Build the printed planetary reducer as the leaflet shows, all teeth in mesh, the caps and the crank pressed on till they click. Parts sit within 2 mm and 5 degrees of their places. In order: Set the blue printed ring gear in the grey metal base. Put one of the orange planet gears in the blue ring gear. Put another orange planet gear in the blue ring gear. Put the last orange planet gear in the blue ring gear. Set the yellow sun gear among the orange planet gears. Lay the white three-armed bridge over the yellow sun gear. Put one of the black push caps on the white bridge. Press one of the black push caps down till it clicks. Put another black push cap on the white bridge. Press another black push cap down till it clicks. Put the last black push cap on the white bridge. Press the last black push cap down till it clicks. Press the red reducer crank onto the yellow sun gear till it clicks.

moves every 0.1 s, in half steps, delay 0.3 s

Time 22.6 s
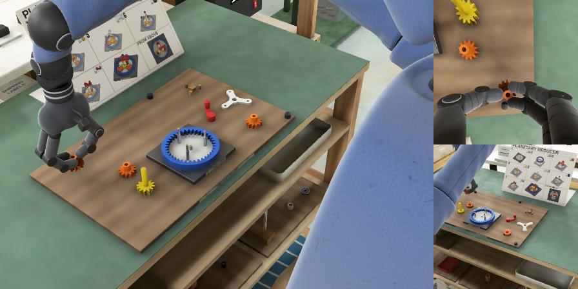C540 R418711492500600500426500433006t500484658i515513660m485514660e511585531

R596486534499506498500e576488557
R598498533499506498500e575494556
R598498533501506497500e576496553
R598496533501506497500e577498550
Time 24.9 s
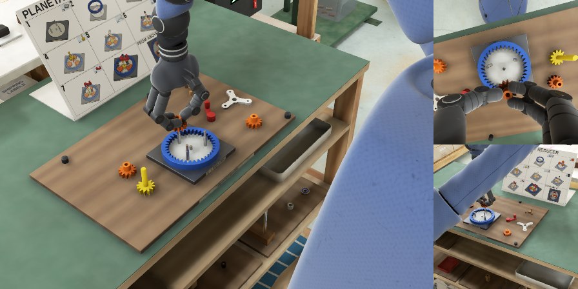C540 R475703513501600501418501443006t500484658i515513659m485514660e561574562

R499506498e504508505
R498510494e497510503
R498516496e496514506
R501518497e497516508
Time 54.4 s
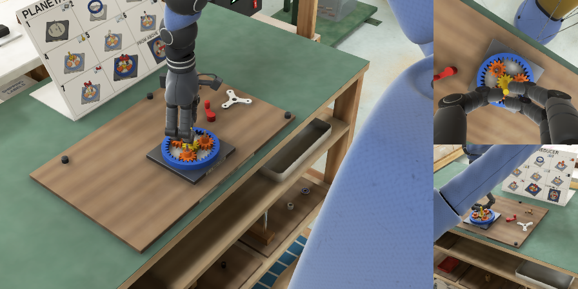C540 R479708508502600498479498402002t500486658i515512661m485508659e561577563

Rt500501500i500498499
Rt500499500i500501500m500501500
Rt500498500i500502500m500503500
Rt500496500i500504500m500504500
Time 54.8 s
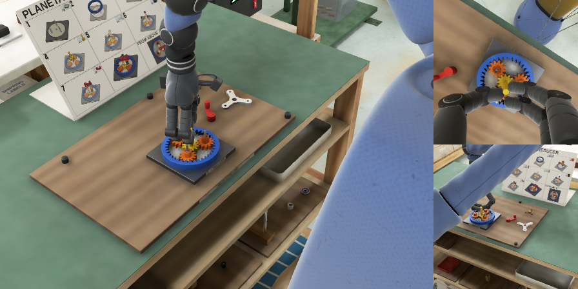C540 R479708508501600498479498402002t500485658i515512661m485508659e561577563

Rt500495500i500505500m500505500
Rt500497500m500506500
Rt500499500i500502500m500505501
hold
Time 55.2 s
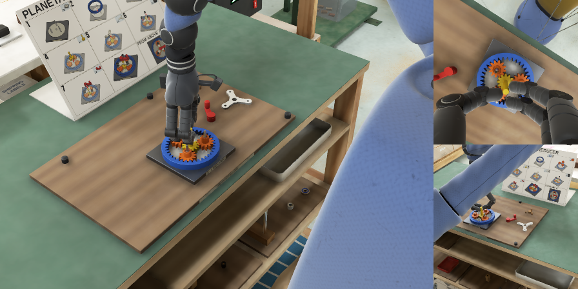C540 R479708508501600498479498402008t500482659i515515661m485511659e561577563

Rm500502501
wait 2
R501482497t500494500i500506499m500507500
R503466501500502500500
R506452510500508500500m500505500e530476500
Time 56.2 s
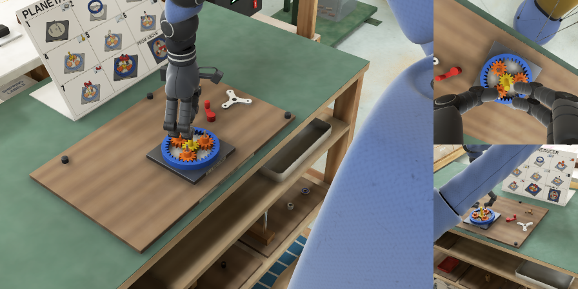C540 R480703509501600498476498403025t500475659i515523660m485523660e564574563

R531502569502538499500e556516525
R533506569502540499500e558520526
R533512569502540499500e554526525
R533524571502538499500e552532526
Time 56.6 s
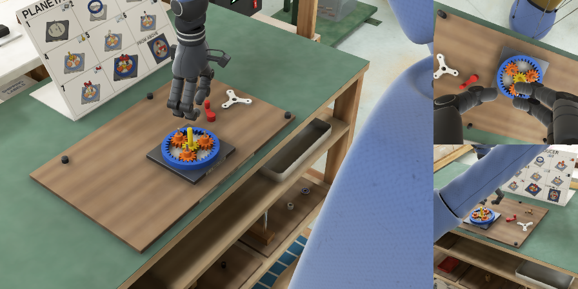C540 R484698520500600498458498409027t500474659i515524660m485523660e575573566

R532530573502538499500e549534525
R534534572502540499500e547536524
R533536571502540499500e546538522
R531534569503538501500e545536520
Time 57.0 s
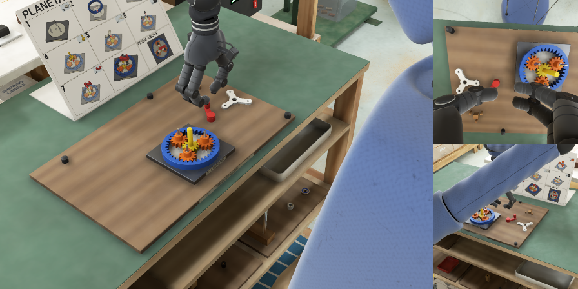C540 R491701535500600498434499425027t500474659i515524660m485523660e587578572

R533534571504538500500
R531534565504536498500
R527536556502532499500
R521532545502526499500
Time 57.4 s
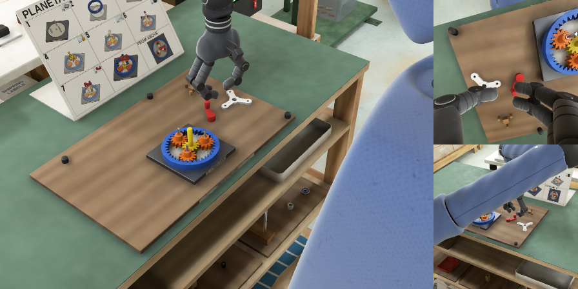C540 R498709551500600498415499447027t500474659i515524660m485523660e597585576

R516526533502518499500
R509516516502510499500e506512504
R504508505e505506502
R500500500503502501500e503504501
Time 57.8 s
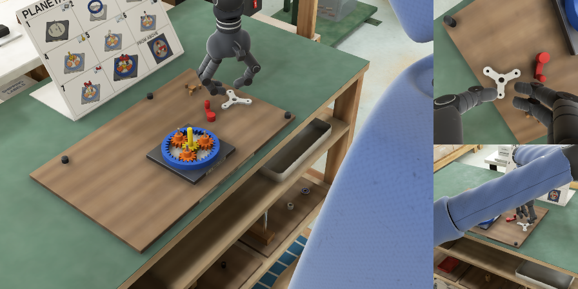C540 R504717564500600499405500469027t500474659i515524660m485523660e603592579

hold
hold
R500498496
hold
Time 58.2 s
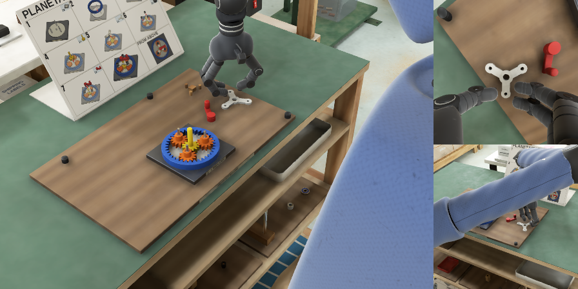C540 R505720566501600500404501473027t500474659i515524660m485523660e604593580

hold
hold
R497504497
R497512497t500506500i500496500m500496500
R497516497500498500500m500495500
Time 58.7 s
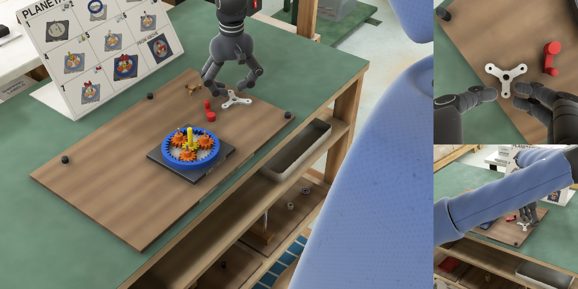C540 R505720566500600500404500474027t500474659i515524660m485523660e604593580

R498514496t500505500i500495500m500495500
Rt500499500i500499500m500499500
Rt500502498i500498499m500498499
Rt500501500i500497500m500497500
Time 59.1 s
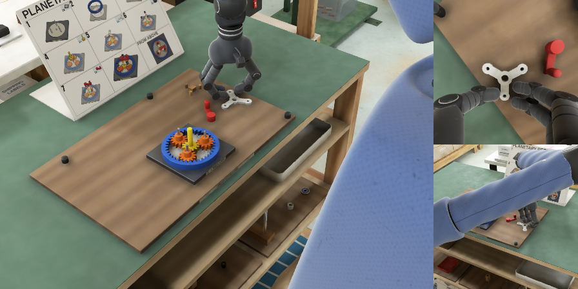C540 R504723566500600500404500473018t500479659i515521660m485520660e603595580

Rt500504500i500496500m500495500
Rt500504501i500496501
R499498498t500499500i500496500m500499500
Rt500504497i500497498m500496498
Rt500510494i500493495m500492495
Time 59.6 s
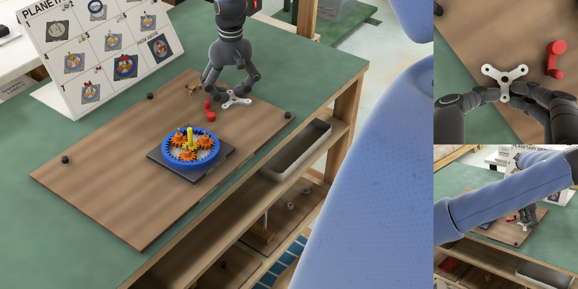C540 R505724566500600500404500473013t500481658i515517660m485516660e603595580

Rt500515492i500490494m500488494
hold
Ri500488494m500487494
Rt500515491
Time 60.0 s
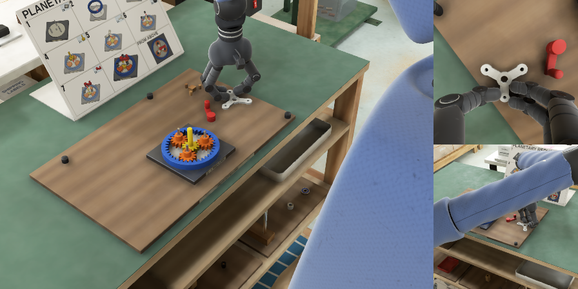C540 R504724566500600500404500473012t500481658i515516660m485516660e603595580

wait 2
R500494496
R500486496
R496472491500498500500
R490462480500496500500e495480493
R481456465500492500500e483472490
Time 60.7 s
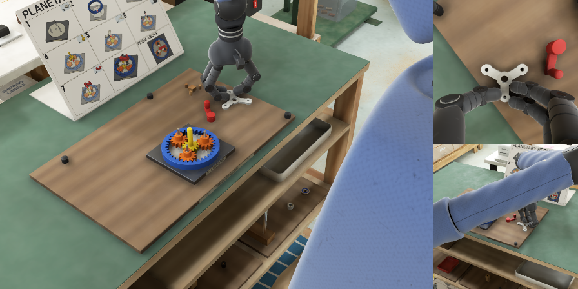C540 R505723566500600500404500473012t500482659i515516660m485516660e603595580

R473454451500486500500
R465454432500482500500
R461454421500478500500
R456454414500476500500e441466479
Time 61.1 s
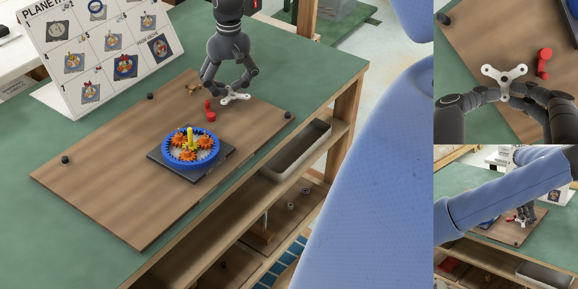C540 R503717563500600500405500470012t500482659i515516660m485516661e602591579

R454456411499474498500e439464478
R454458409499474498500e435468475
R454464411500476500500e438474476
R454472409500476500500e436478477
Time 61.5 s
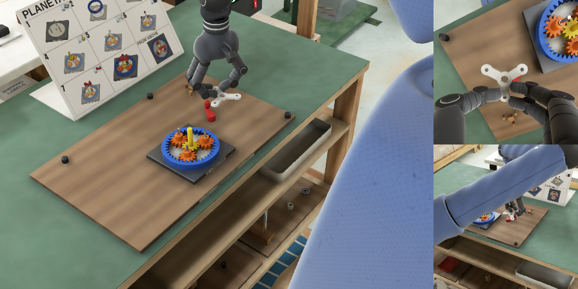C540 R495708547500600501410500456012t500482659i515516660m485516661e592584575

R454482411500476500500e432486476
R457494418498476501500e434494477
R463502427498480501500e442498481
R471506441498484501500
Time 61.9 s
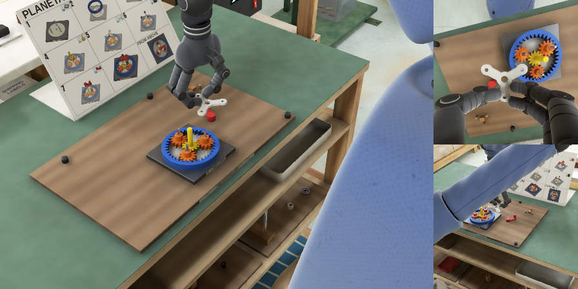C540 R485700529500600501420501440012t500482659i515516660m485516661e578577569

R480508456500488500500
R489506474
R495506487
R500502496498498501500
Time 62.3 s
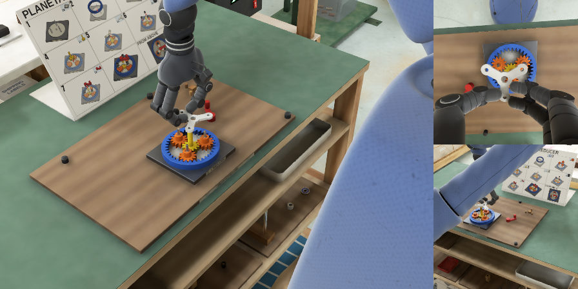C540 R477701514500600501430501429012t500482659i515516660m485516661e564575564

hold
hold
R498498496
hold
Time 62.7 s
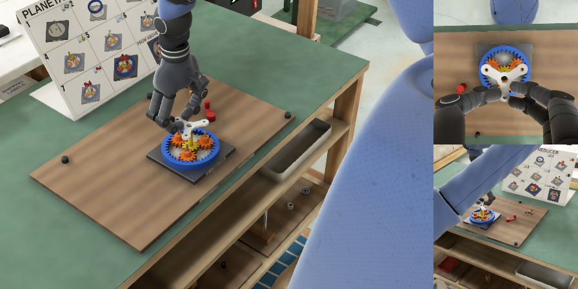C540 R476702511500600501432501427012t500482659i515516660m485516661e561576563

hold
hold
hold
hold
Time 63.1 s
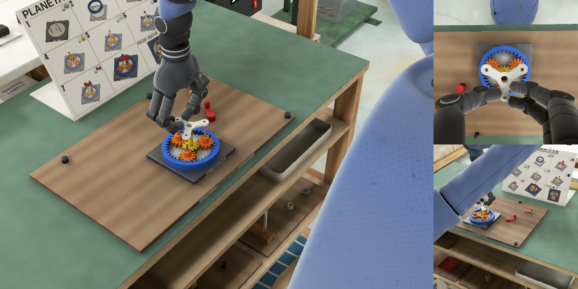C540 R476702511500600500432500426012t500482659i515516660m485516661e561576563

R499500498
R500502500
R500504500
R499506498
R501510497
R501514497
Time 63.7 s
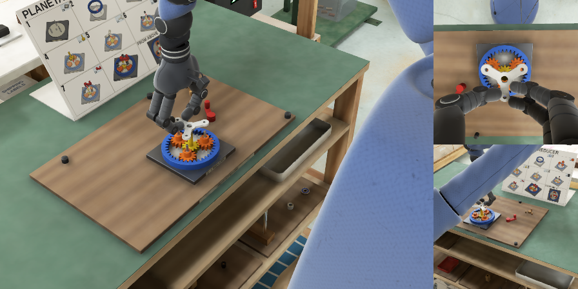C540 R476703511500600500432500426012t500482659i515516660m485516661e561576563

R501516497
R498518496
R498518496
R500518496501502502500e494512502
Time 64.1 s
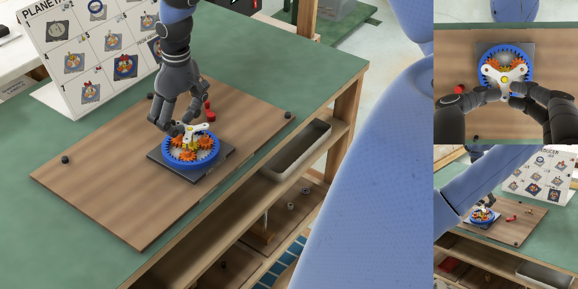C540 R476706511500600500432500426012t500482659i515516660m485516661e561578564

R501518497
R501516497
hold
hold
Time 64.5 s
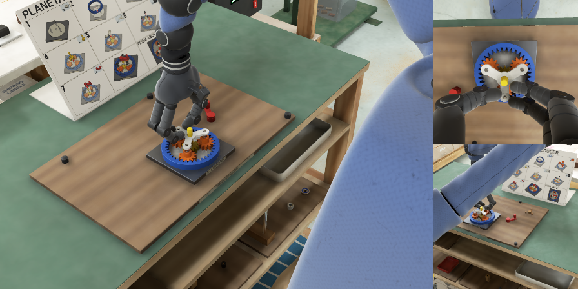C540 R476710511500600501432500427012t500482659i515516660m485516661e559580564

hold
Rt500511493i500491495m500490494
Rt500504498i500497498m500496498
Rt500499500i500501500m500501500
Rt500498500i500502500m500502500
Rt500496500i500504500m500504500
Rt500496500i500504500m500504500
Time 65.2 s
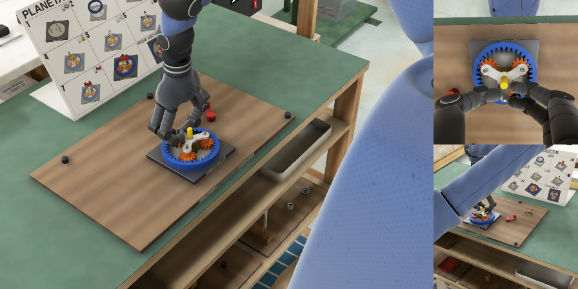C540 R476712511499600501432500427012t500482659i515516660m485516661e559582565

R499498498m500504500
Rt500499500m500502500
hold
hold
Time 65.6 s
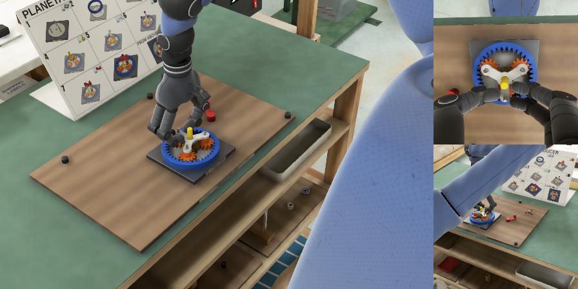C540 R476712511499600500432500427018t500478659i515519660m485519661e559582565

Rt500501500
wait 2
R496484506
R492468516
R484454535
R478452550e517478495
R467470572e509488496
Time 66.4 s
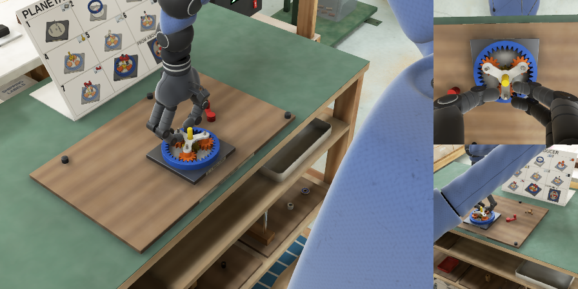C540 R475710512499600501432500427020t500478659i515521660m485521661e559581565

R461492588
R456512598
R457522600502500499500
R457530600502500499500e477528503
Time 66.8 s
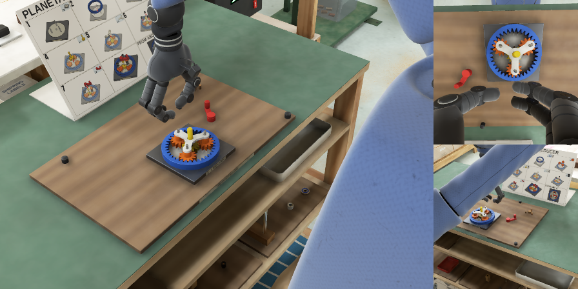C540 R470703525500600500432500427020t500478659i515521660m485521661e563577564

R457534596e472528501
R459534590e473532503
R465534582e471534503
R472532563
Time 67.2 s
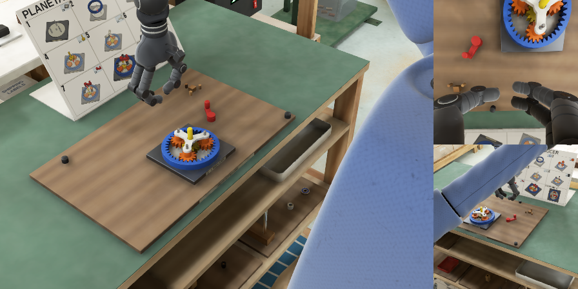C540 R460709546501600499432500427020t500478659i515521660m485521661e561582566

R480528545
R489520522
R496510506
R498500501
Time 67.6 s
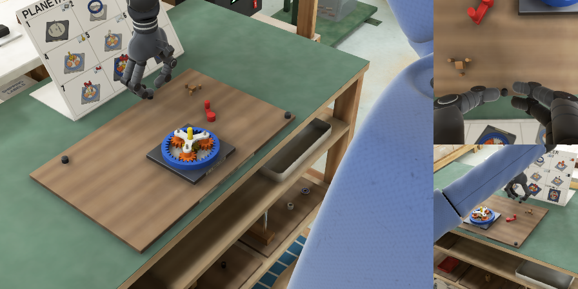C540 R453716563501600499432500427020t500478659i515521660m485521661e555588566

R499498498
R498498496500500500500
hold
hold
hold
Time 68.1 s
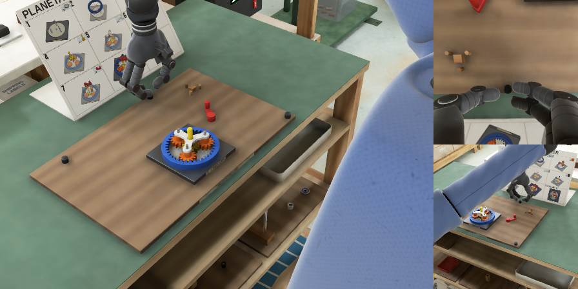C540 R452718565500600500432500427020t500478659i515521660m485521661e554590566

hold
R497508499
R496520502t500504500i500496500m500495500
R497526499t500505500i500495500m500494500
R499522498i500495500
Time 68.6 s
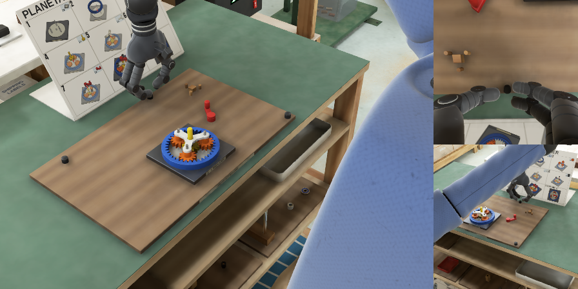C540 R452719565500600500432500427020t500478659i515521660m485521661e554590566

R501512497t500499500i500499500m500499499
Rt500501499i500498499m500498499
Rm500498499
hold
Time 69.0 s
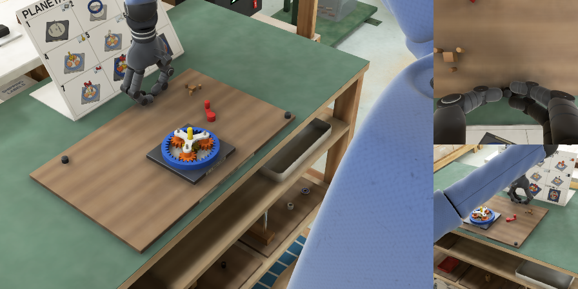C540 R451724565500600500432500427011t500483659i515516660m485516661e552594567

Rt500502499i500498499m500498499
Rt500502501i500497501m500497501
Rt500504501i500496501m500496501
Rt500501501i500496501m500496501
Ri500500499m500500499
Rt500501498i500499498m500499498
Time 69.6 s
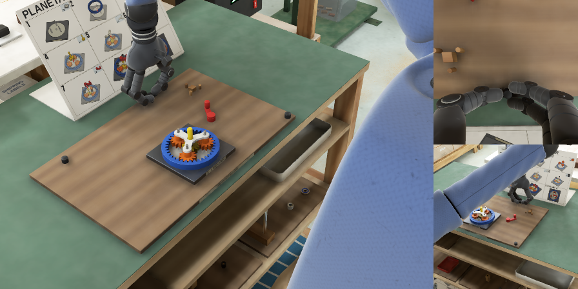C540 R452724565500600500432500427007t500484658i515514659m485513659e552594567

Rt500502498
Ri500498499m500498499
Ri500498500
Rt500502500
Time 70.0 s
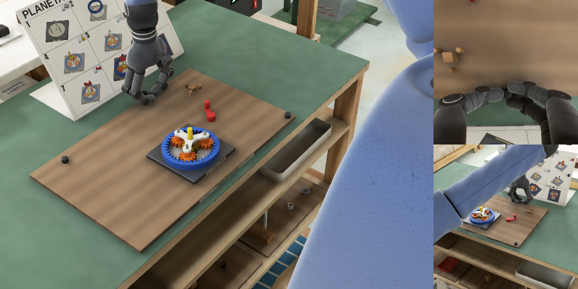C540 R452724565500600500432500427005t500485658i515513660m485512660e552594567

hold
hold
R504482490
R508464477e504478494
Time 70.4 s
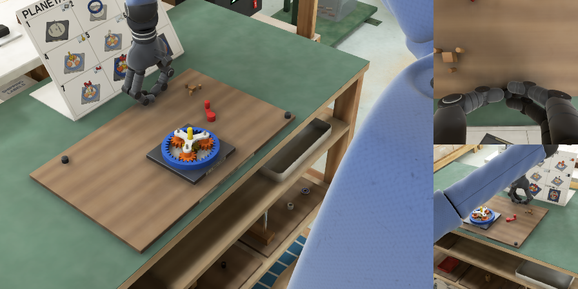C540 R452724565500600500432500427004t500485658i515512660m485511659e552594567

R514434462
R522416443499500498500
R531420424498500496500
R539440410498500494500e515462489
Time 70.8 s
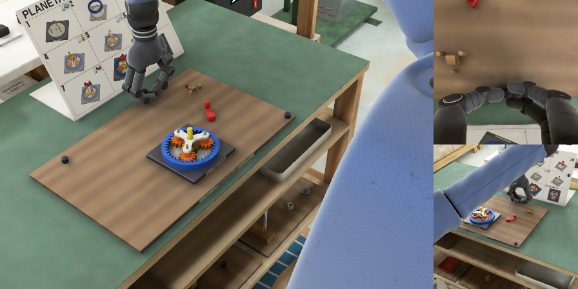C540 R452721564500600500432500427003t500486658i515512660m485511660e554592567

R540466403498500494500e510474492
R543486400498500494500e504486494
R544498397498500494500e499498498
R544500397498500494500e495500498
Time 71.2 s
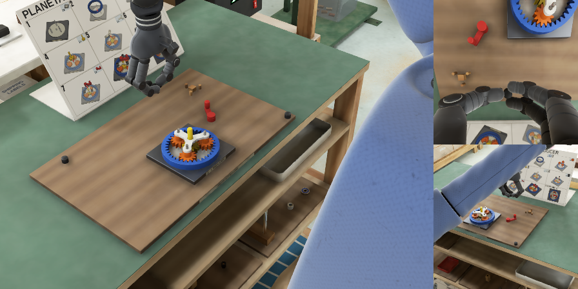C540 R459706549501600500432501427003t500486658i515512660m485511660e559582565

R539500406498500494500e492500497
R535502416e490502498
R526506433497500497500e491508499
R521508450497500497500
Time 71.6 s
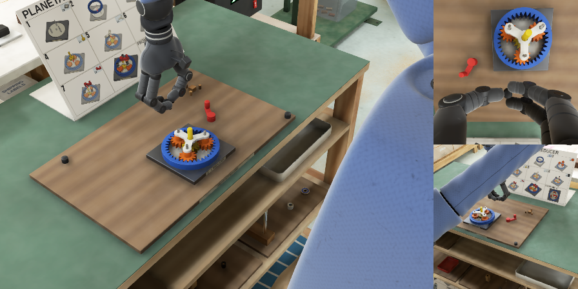C540 R468704529504600500432503427003t500486658i515512660m485511659e560578564

R512510471
R505506485
hold
R500500496
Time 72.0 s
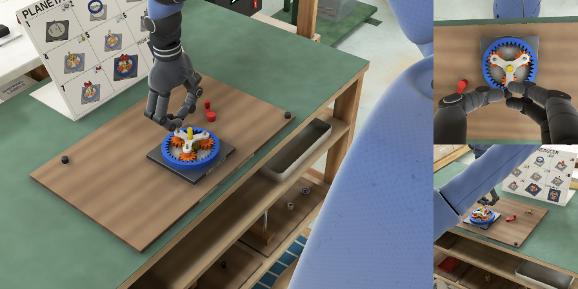C540 R474706515506600499432503427003t500486658i515512660m485511659e558578563

hold
hold
hold
hold
hold
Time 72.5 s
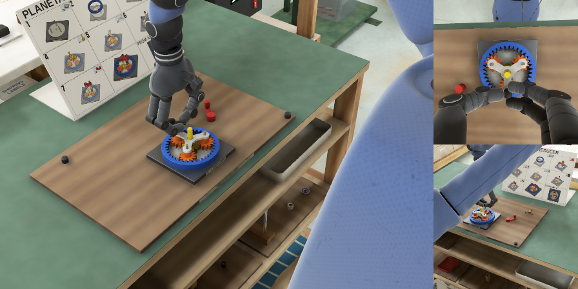C540 R475707513507600498432503427003t500486658i515512660m485511659e558579563

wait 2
R501500497
R499504498499500503500
R499506498
R501506497
R501508497
R501512497
R499508498
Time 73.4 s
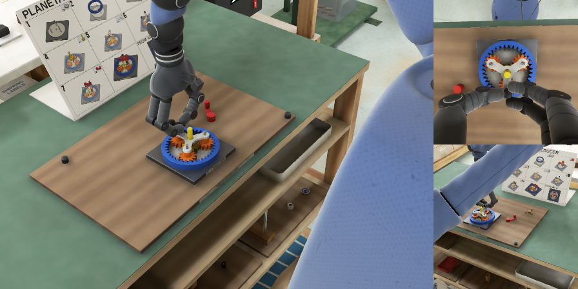C540 R475708513505600497432502427003t500486658i515512660m485511659e558581564

R499502498
hold
R501498497
hold
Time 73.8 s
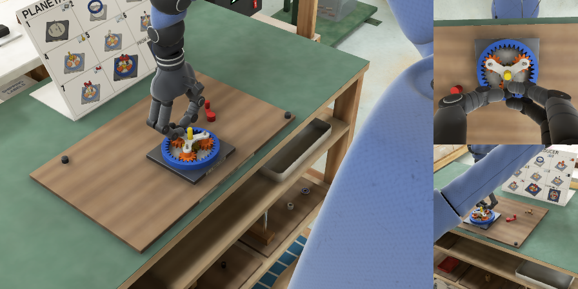C540 R475710513506600497432502427003t500486658i515512660m485511659e558582564

Rt500501500i500499500m500499500
Rt500499500i500501500m500501500
Rt500498500i500502500m500502500
Rt500496500i500504500m500504500
Rt500495500i500505500m500505500
Rt500497500
Rm500503500
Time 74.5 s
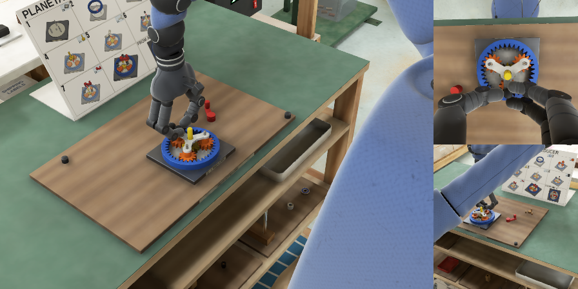C540 R475710514505600497432502427005t500485659i515513660m485512660e558582564

R500496496m500502500
R500488496
R498480496
R495476493
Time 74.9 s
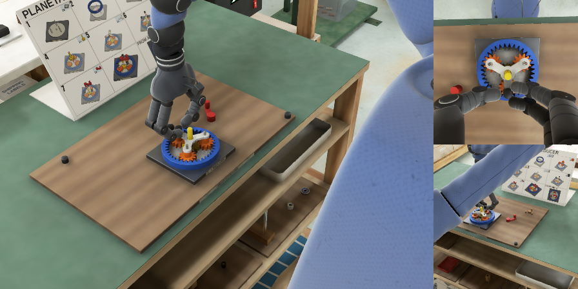C540 R475710514505600497432502427014t500481659i515518660m485516660e558582564

R488480488
R481486480e480494489
R477494477e476498488
R484500483e482502492
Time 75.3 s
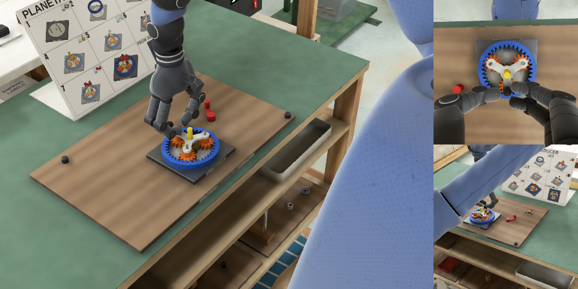C540 R474708513505600497432502427015t500480659i515518660m485518660e558581564

R494504492
R498510496
R501514497
R499516498
